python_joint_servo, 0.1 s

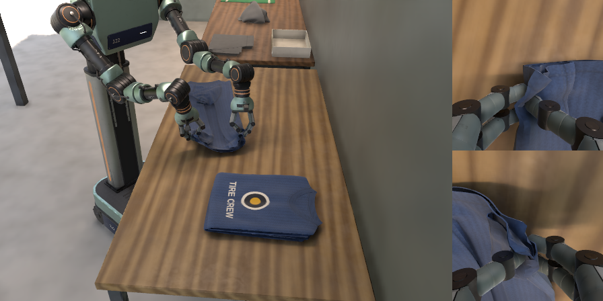R joints 34 -13 77 9 -110 138, 569 -69 75, -3 32 -95, -62 -75 -23, 0, tips 0 -9 144, 12 7 145, -12 9 146. L joints 51 -13 46 0 -86 58, 693 76 75, 19 -17 -97, -66 -75 0, 0, tips 0 6 143, 12 -7 145, -12 -7 145. Torso joints 730. Base. Camera 1532 -946 924, -55 60 -58, 74 67 0
right.servo_j([0.586, -0.223, 1.337, 0.152, -1.920, 2.415])
right.gripper.move(0.000)
right.move_thumb(0.000, -0.009, 0.144)
right.move_index(0.012, 0.007, 0.145)
right.move_middle(-0.012, 0.009, 0.146)
left.servo_j([0.899, -0.220, 0.804, -0.002, -1.497, 1.009])
left.gripper.move(0.000)
left.move_thumb(0.000, 0.006, 0.143)
left.move_index(0.012, -0.007, 0.145)
left.move_middle(-0.012, -0.007, 0.145)
torso.move(0.730)
base.move(0.000, 0.000, 0.000)

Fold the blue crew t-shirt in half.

right.servo_j([0.489, -0.185, 1.477, 0.284, -1.855, 2.394])
right.move_thumb(0.000, 0.003, 0.139)
right.move_index(0.012, -0.001, 0.142)
right.move_middle(-0.012, -0.002, 0.142)
left.servo_j([0.817, -0.209, 0.951, 0.029, -1.513, 0.978])
left.move_thumb(0.000, -0.003, 0.139)
left.move_index(0.012, 0.002, 0.141)
left.move_middle(-0.012, 0.000, 0.142)
